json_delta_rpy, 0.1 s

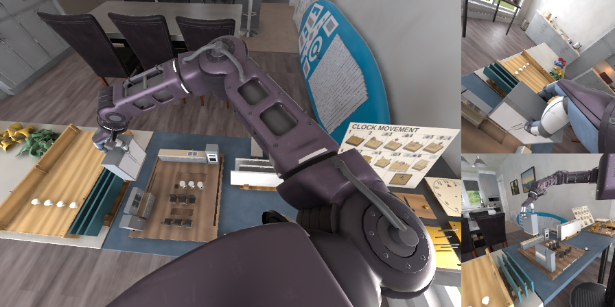R 508 181 314, 0 0 -100, 47 88 0, 36, tips 13 15 104, 20 64 105, 5 64 105, -9 36 47, -18 35 43. Base. Head -25 58. Camera 115 -30 727, 48 -22 -85, -42 -91 0

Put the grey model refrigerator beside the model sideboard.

{"arm": {"position": {"x": -0.3, "y": 0.2, "z": -7.1}, "grip": 0.26}}
